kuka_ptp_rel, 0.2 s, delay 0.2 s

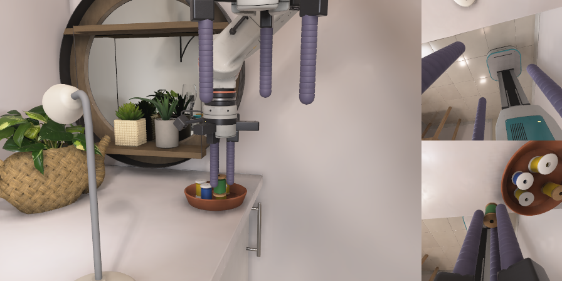R joints 144 0 6 97 9 -54 -19, 624 -194 84, 1 1 -100, 66 -75 0, 27. L joints 139 33 66 105 97 104 -151, 507 83 282, 0 0 -100, 0 -100 0, 116. Torso joints 747. Camera 443 550 307, 26 -95 -18, -97 -26 -1

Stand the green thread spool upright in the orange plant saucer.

R: PTP_REL {A1 0.78, A2 1.97, A3 -2.74, A4 0.32, A5 -0.24, A6 -0.12, A7 -0.80}
R: GRIP(16.8)
